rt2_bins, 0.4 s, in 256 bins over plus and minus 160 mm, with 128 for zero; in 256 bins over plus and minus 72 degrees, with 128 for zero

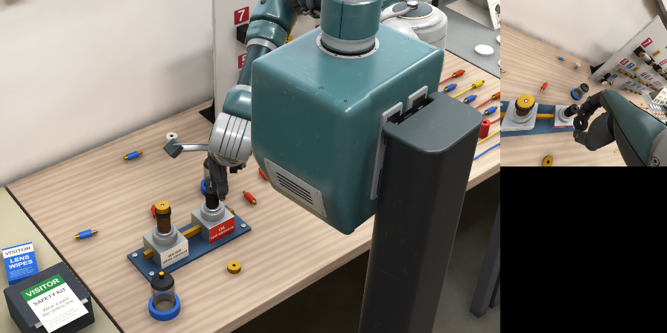R 366 -61 159, -1 -1 -100, 80 -60 0, 25, tips 15 25 124, 24 65 125, 6 65 125, -10 42 56, -22 41 51. Base. Camera -480 708 1136, 55 -55 -63, -71 -71 1

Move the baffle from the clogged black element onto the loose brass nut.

0 87 145 86 128 128 124 228 127 127 128 128 129 128 128 129 128 128 129 127 128 128 128 128 128 128
